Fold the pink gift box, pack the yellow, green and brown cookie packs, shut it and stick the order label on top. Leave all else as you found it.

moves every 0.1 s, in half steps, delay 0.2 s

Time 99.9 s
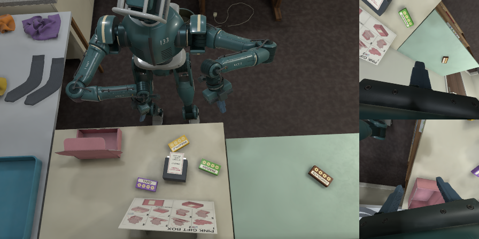C568 R428833393470594484550501414076e369774398 L533768366525586456586501551000e579749426

B502537500
B502536500
B502535500
B502534501
B502533501
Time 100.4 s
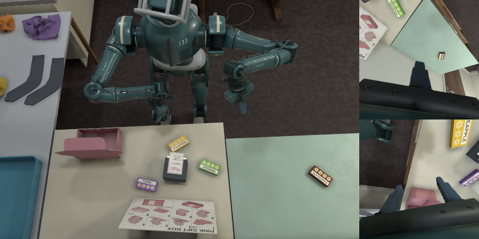C568 R449833391470594484550501414076e390774396 L553768364525586456586501551000e600749424

B502531500
B501529500
B501527500
B501526500
B502524500
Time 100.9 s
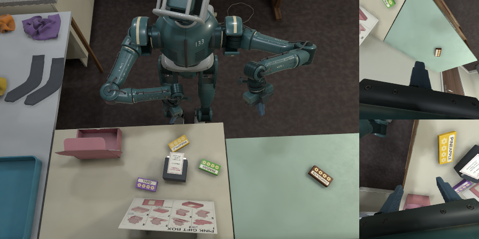C568 R467833389470594484551501414076e408774394 L572768363525586457586501551000e618749422

B502522500
B501520500
B500517500
B501515500
B501513500
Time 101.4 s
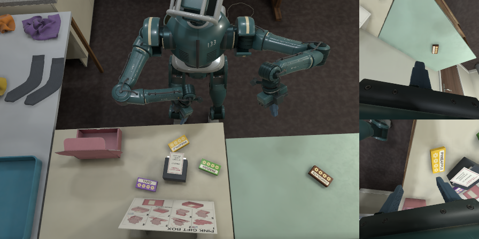C568 R480833388470594484551501414076e421774392 L584768361525586457586501551000e631749421

B501511500
B500508500
B500505500
B500503500
hold
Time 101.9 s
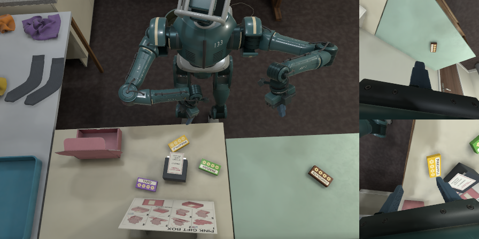C568 R487833387470594484551501414076e428774392 L591768361525586457586501551000e637749420

hold
hold
R492526477
R484552454
R480562447
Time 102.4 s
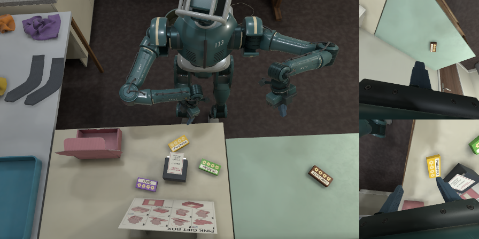C568 R487834386470594483551501414076e428774392 L592768361525586456586501551000e638749420

R480560447499500498500
R482560446497500499500
R482560446e502520504
R483562448e504518503
R483556452499500498500e504518503
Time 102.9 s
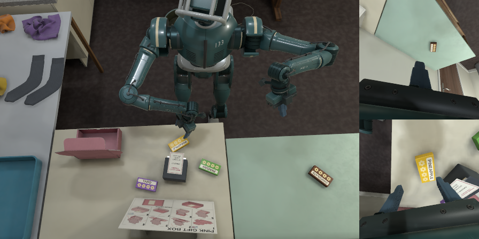C568 R482851372470594483550501414076e426780394 L592768361525586456586501551000e638749420

R489534472
R497510490
hold
hold
R500498500
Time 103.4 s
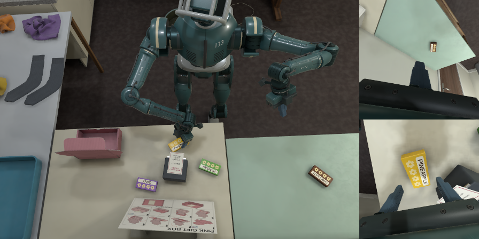C568 R479860364470594483550500414076e427784394 L592768361525586457586501551000e638749420

hold
hold
R502498499
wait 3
R497526499
R494550497500498500497
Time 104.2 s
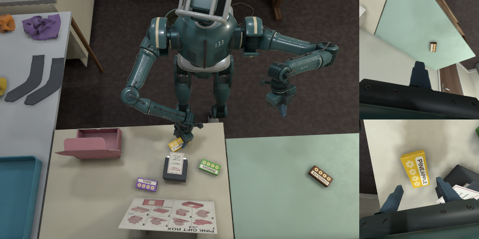C568 R479860363470594483550500414076e427784394 L592768361525586457586501551000e638749420

R492560498
R493554495500498500497
R495534498
hold
R500500500
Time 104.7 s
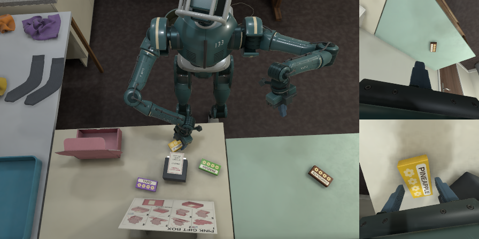C568 R478872363471594483551500414070e428790396 L592768361525586457586500551000e638749420

R500500500499500498497
hold
R500500500500500500497
hold
R500500500500500500497
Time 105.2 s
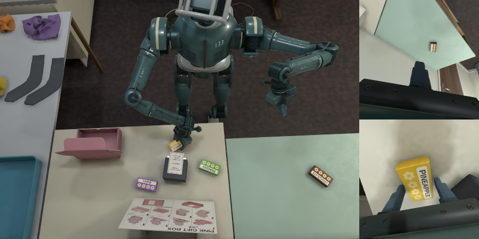C568 R478873363471594482552500414067e428791396 L592768361525586457586501551000e638749420

hold
R500500500500500500497
hold
R500500500500500500497
hold
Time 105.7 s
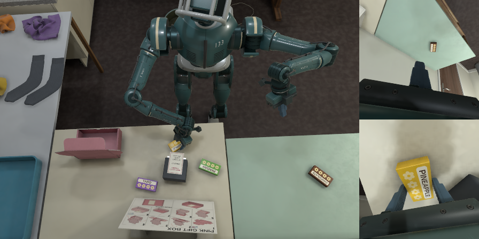C568 R478873363471594482552500414058e428791396 L592768361525586457586501551000e638749420

R500500500500500500497
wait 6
R500502500
hold
hold
R503478501e499482494
R506454503
R506442503
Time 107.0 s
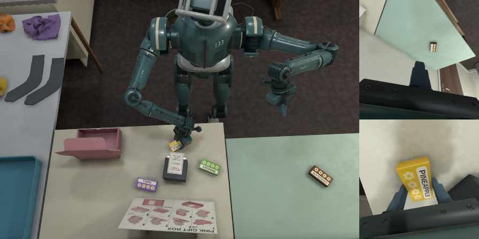C568 R478873363471594483552500414055e428791396 L592768361525586456586501551000e638749420

R501446506500498500500
R474458519500486500500
R445470528502470499500
R428474523502464499500e418462542
R426472511502464499500e421458547
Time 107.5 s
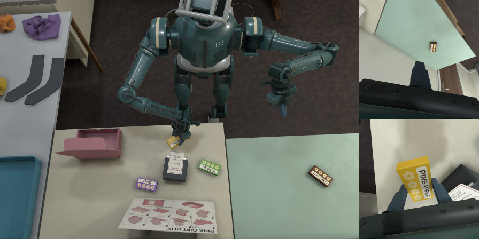C568 R475860366473594481558500419055e423784396 L592768361525586457586501551000e638749420

R425470500502464499500e428460553
R425470491504464500500
R426468486504464500500
R425468484502462499500
R425468484502462499500
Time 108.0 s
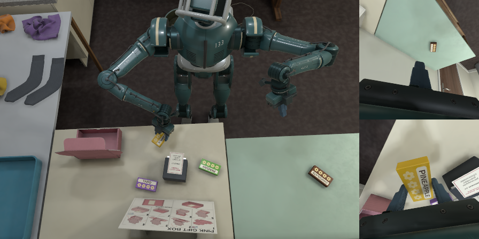C568 R454852367482595475583501444055e402773410 L592768361525586457586501551000e638749420

R425470484503464501500
R426468481503464501500
R427468483502464499500
R425468484502464499500e474486553
R430470484502466499500e482488542
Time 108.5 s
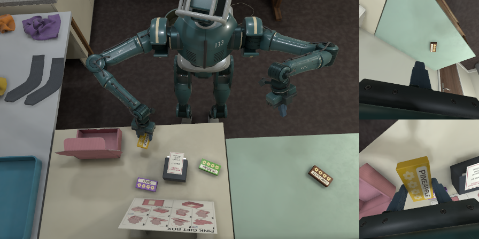C568 R433843362493596474597501476055e389767428 L592768361525586457586501551000e638749420

R458482489501478502500e492494523
Re499498507
R500500500
R501500502500500500500
hold
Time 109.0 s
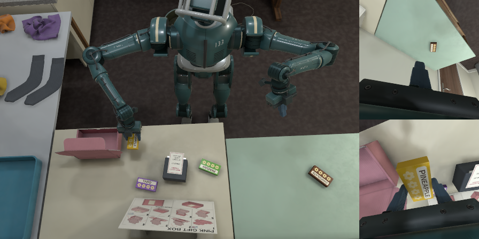C568 R421838359499596474600500495055e385765437 L592768361525586456586501551000e638749420

hold
R502508499e500506500 L500508500e500512500
R502524499e500520500 L500524500e500526500
R500538500e500536500 L500538500e500538500
R500548500e500544500 L500546500e500544500
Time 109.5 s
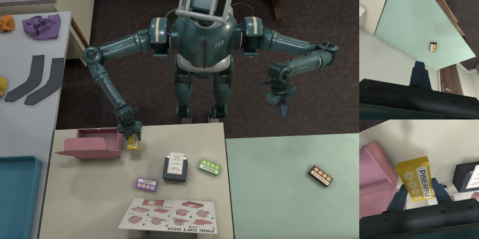C568 R422840360499596474600500495055e385766437 L592770361525586456586501551000e638749420

R500552500e500546500 L500552500e501548502
R500550500e500546500 L500552500e501548502
R500544500e500544500 L500546500e500544500
R500540500e500542500 L500540500e500542500
R500542500e500544500 L500542500e500542500
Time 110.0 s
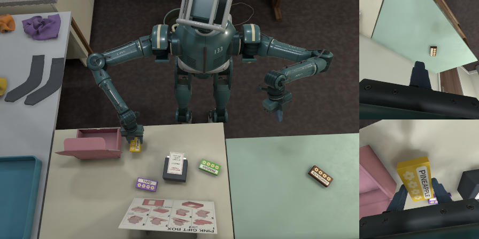C568 R422853360499597474600500495055e385778437 L592783361525586457586500551000e638762421

R500540500e498542501 L500540500e500542500
R500530500e499538503 L500530500e499538498
Re499524503 L500514500e500522500
hold
R500498500500498500500
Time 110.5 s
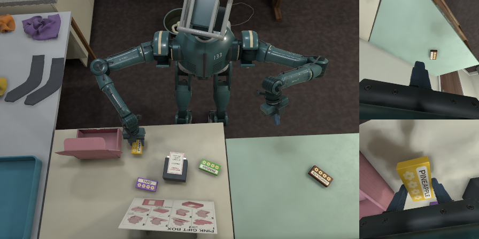C568 R422863359499597474600500495055e385789437 L592793361525586457586501551000e638773420

hold
hold
R471470514
R445438528497500499500
R435426535496498500500
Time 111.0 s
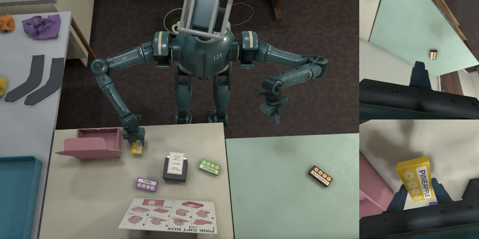C568 R421862360499597474600500496055e385790437 L592793361525586457586500551000e638774420

R435426535
R436426533498498501500
R436430533
R428436530498500501500
R420448525496498502500
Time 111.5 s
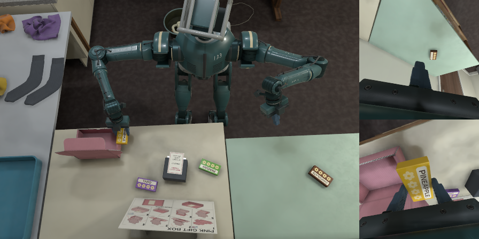C568 R403842369500596471600500498055e381790456 L592793361525586457586501551000e638774420

R412476514
R404504500497498499500
R406530490
R409546483496500502500
R413550479496498502500
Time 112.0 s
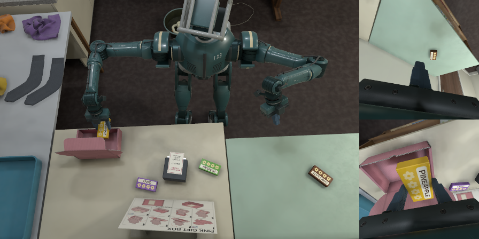C568 R380834373501595469600499500055e380791465 L592793361525586456586501551000e638774420

R413552479496498502500
R413552479
R420550482498500501500
R450530488
R484510495499500503500
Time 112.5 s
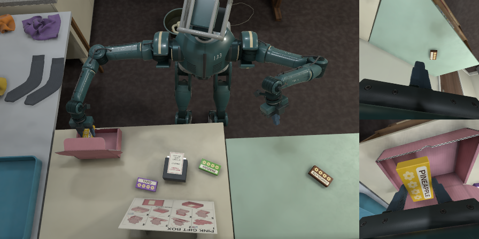C568 R355848368501594467600499501055e381791459 L592793361525586456586501551000e638774420

hold
hold
R504524486
R506546474500498500500
R504556478
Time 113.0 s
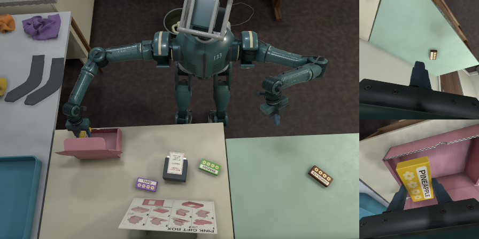C568 R351851366500594466600500501055e381791455 L592793361525586456586501551000e638774420

R500558491
R500560500
R500558500500498500500
R500544500
R500528500500500500507
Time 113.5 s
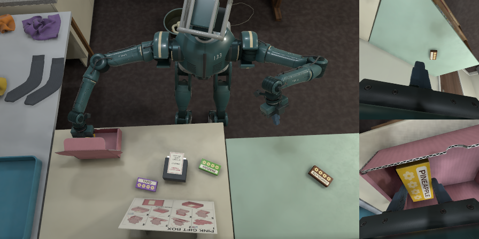C568 R352868363501594466600500502055e382794448 L592793361525586456586501551000e638774420

R500512500
hold
R500500500
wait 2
R500470504 L527526483499496498540
R500440509 L554552466496494497540
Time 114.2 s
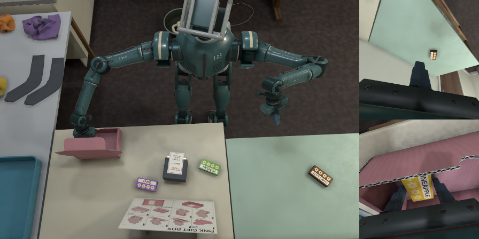C568 R352873363501594466600500503062e383795446 L592793361525586457586501551000e638774420

R501416515 L566562462496492497540
R502402520500498500514 L564560463495492496540
R505400513500494500500 L561560462495494496540
R511400503500490500500 L561560462495494496540
R514400497500488500500 L561562462495492496537
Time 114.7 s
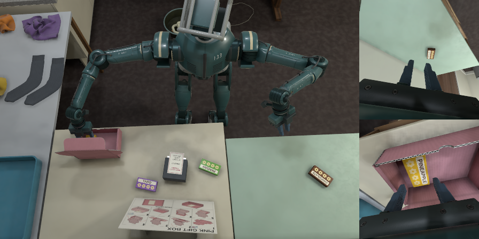C568 R352859365501594466600500503062e381792453 L603804354529585456583500556026e642781425

R514400497500488500500 L563562461495492496500
R514400497502488499500 L563560461495492496500
R514400497502488499500 L561558462496492497500
R515400494500488500500e507474476 L561558462495494498500e500510500
R516400496500488500500e507470476 L561560462494494497500e496508497
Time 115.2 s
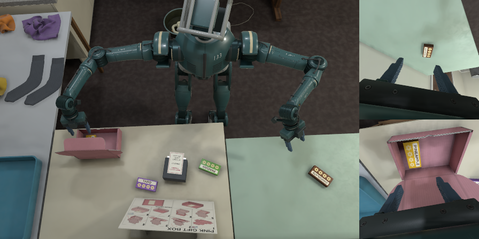C568 R355830366504594466599500513076e381789454 L620821343536582455579499561071e644787428

R524402494500488500500e509466470 L564560463495492496500
R535412490500488500500e510470467 L561560462495492496500
R559430484500488500500 L560558460495494496500
R581452481500488500500 L560560460495494496500
R593474479499488498500 L560560460495492496500
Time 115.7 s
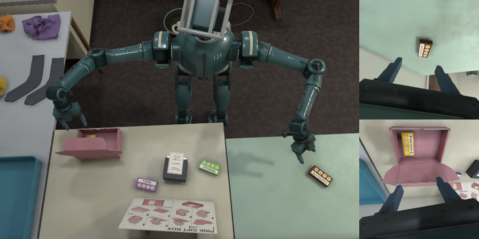C568 R362800364509594467597500525076e383781446 L639839331542579455574499568076e643790426

R599492478499486498500 L560558460495492498500
R601500477500486500500 L562558459494492497500
R601500477502488499500 L557554462495494496500
R600498475501488497500e509486479 L532534476
R601500477499488498500 L509510491498498501500
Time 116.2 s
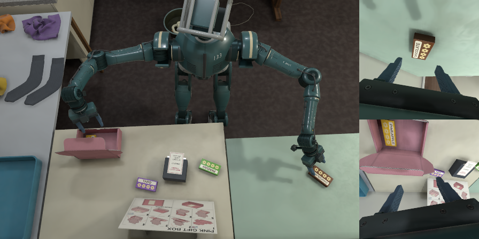C568 R387793359512594468593500537076e384779442 L657856320548575455569499573076e638796417

R599498478500488500500
R599500478500488500500
R601500477499486498500
R601500477499486498500
R599500476500488500500e528480455
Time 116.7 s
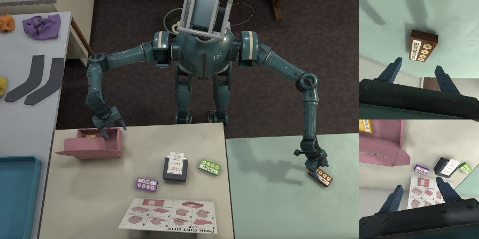C568 R412793353515594470589500546076e388776434 L661860317549575455567500574076e636798414

R601498477500488500500
R601498477499488498500
R599500478499488498500
R599498476500488500500
R599500476500488500500e550480450
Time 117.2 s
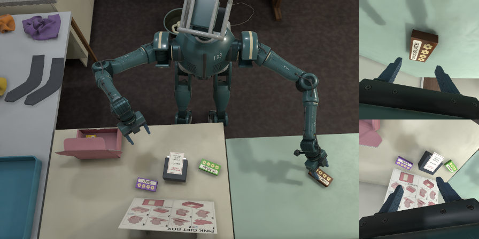C568 R440793346519594472583500556076e396772421 L661860317549575455567500574076e636798414

R599500478500488500500e554480453
R599498478499488498500e558484452
R601498477499488498500e563488452
R600500475500488500500e568490454
R599500478500486500500e573490458
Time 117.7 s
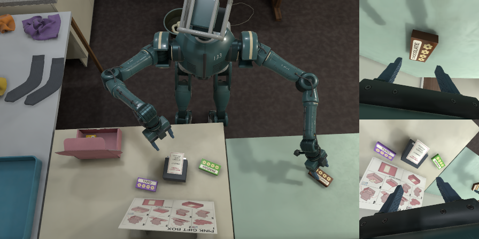C568 R468793340522594474576500565076e410767407 L661860317549575455567500574076e636798414

R599500478499486498500e577494461
R599506476499488498500e579496466
R595518478500488500500
R581544481500488500500
R562570484499488498500
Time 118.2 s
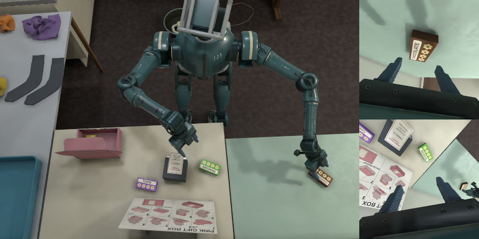C568 R499794333526594478566500575076e431765395 L661860317549575455567500574076e636798414

R540590490497488499500
R524598494498488501500e504546486
R514600497500488500500e497546490
R512602498500488500500e498548492
R511604496500488500500e504554491
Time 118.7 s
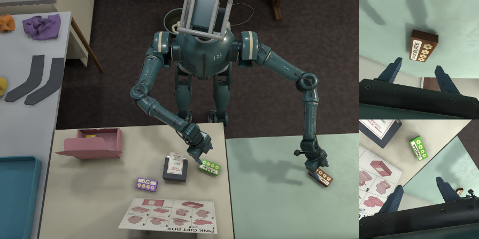C568 R514813330528594480557500582076e442774389 L661860317549575455567500574076e636798414

R514600497500488500500e508552493
R511602496500490500500e511554494
R511602496500488500500e512556498
R512602498499488498500e515554499
R512594498498490501500e517548502
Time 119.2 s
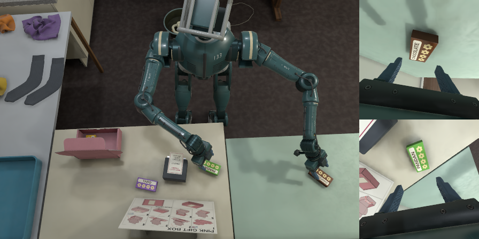C568 R517842329530594484547500588076e443789387 L661860317549575455567500574076e636798414

R506556499498494501500e513528500
R502518499
hold
hold
hold
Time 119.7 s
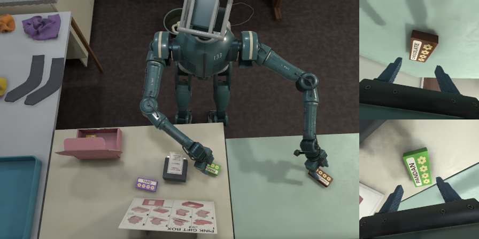C568 R520861328531594486540500592076e447799387 L661860317549575455567500574076e636798414

hold
R502526504 L506522494
R504552507500498500497 L513544486500500500497
R506562503 L514554483
R507556501500498500497 L513548486
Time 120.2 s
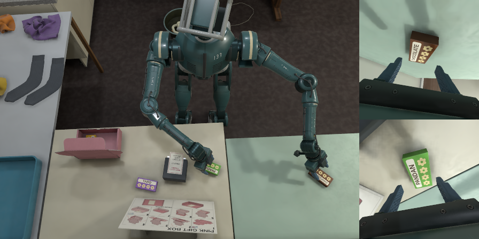C568 R520864329531594486540500592076e447800387 L662864316549575455567500574076e635799413

R505534502 L508530493499500498497
hold
hold
R499500498500500500497 L500498500500500500497
R499500498 L500500500
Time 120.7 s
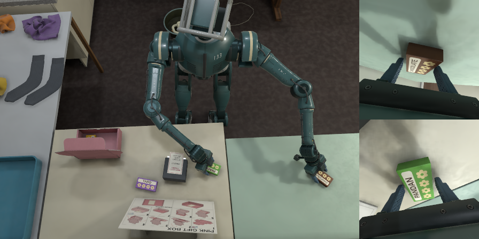C568 R521874329532594487539500592070e450806387 L664872314550574455567500574070e631804409

R500500500500500500497 L500500500500500500497
hold
R500500500500500500497 L500500500500500500497
hold
R500500500500500500497 L500500500500500500497
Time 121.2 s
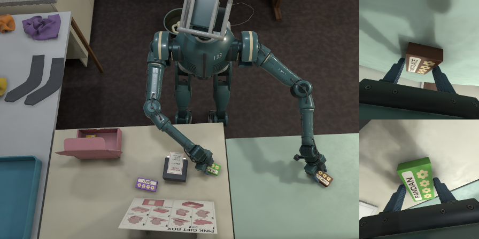C568 R521874329532594486539500592064e450806387 L664872314550574455567500574064e631804409

Le500492500
R500500500500500500497 L500500500500500500497
hold
R500498500500500500497 L500500500500500500497
hold
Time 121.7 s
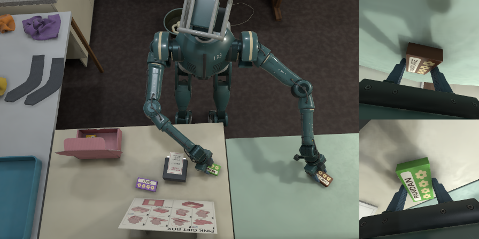C568 R521874329532594487539500592056e450806387 L664872314550574455567500574056e631803408

hold
R500500500
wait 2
R496476502 L489456508
R495452503e483470498 L476420518501502502500
R493442504e484460495 L451432536506510503500
R493446508500502500500e479470500 L426468547512520505500
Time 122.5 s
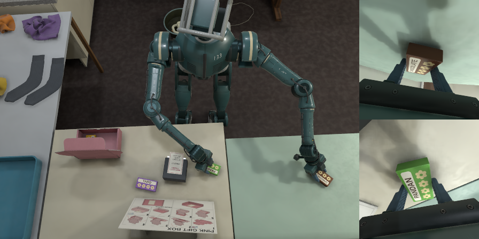C568 R521872329532594487539500592055e449805387 L663869314550574455567500574055e632802410

R490460524502516499500e465472503 L414482551513524507500
R488472541502530499500 L411482553513524507500
R487478551500536500500 L411482553515526506500
R487478551500536500500 L412482552515526506500
R487480551502538499500 L411482553515524506500
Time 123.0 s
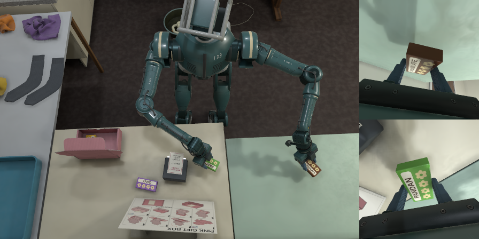C568 R518860334530594483550500587055e441796387 L644857327539580454579497561055e641795423

R486480549502538499500 L410482551513524507500
R486478549502536499500 L410484551513526507500e507488512
R487480551502536499500 L412482552515526506500e504488507
R487480551502538499500 L412482552515524506500e503492501
R487480551503538501500 L411482550515524506500e498494496
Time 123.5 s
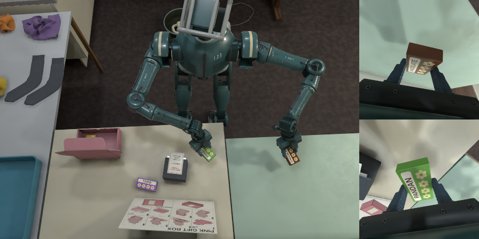C568 R514854348522594473577500564055e432789390 L620852341524587457592495540055e644792429

R486478549503538501500 L411482550513524507500e495494491
R487480551502538499500 L410482551513526507500e494492489
R487480551502536499500 L411482550515526506500e491490480
R486480549502536499500 L414482551515524506500
R487480548502538499500 L413482549515524506500
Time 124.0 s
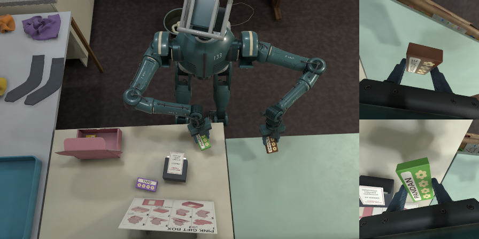C568 R511849361512594468593500536055e430784391 L598847354511592463598496519055e644790428

R488482545500534500500e511482499 L419484548513522507500
R493488529501520502500e506484499 L450488529507514505500
R497496511e504492500 L484496509
R501500502502502499500
hold
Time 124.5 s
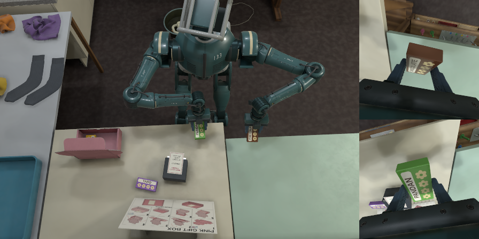C568 R507843374501594465600500504055e431780391 L575842368499597474600500496055e640788421

R500500500500500500500 L500500500
hold
B500499500
B500496500
B499494500
B499491500
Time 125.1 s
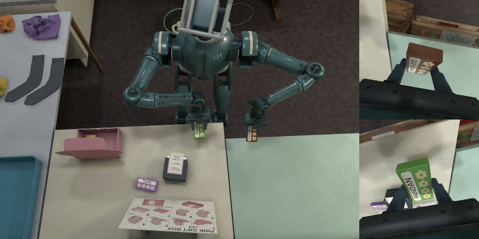C568 R507843374501594466600500503055e431780391 L575843368499597474600500496055e640788421

R500500500 B499489500
B499486500
B499484500
B499482500
B499480500
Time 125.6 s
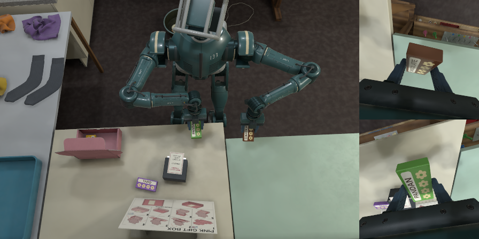C568 R502843374501594466600500503055e426780392 L570843369499597474600500496055e635788421

B498477500
B498475500
B498473500
B498472500
B497470500
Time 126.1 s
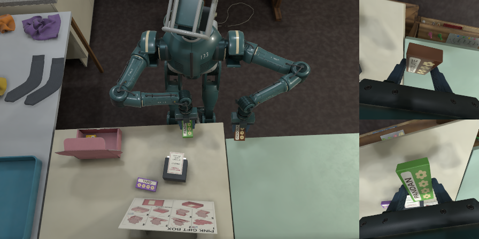C568 R490843376501594466600500503055e414780393 L557843370499597474600500496055e623788423

B497468500
B498466500
B498466500
L500500500 B497465500
B497463499
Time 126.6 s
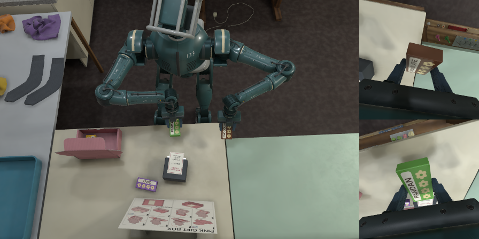C568 R475843378501594466600500503055e397780395 L542843372499597474600500496055e606788425

B497462499
B497462500
B497462500
B497461500
B497460500
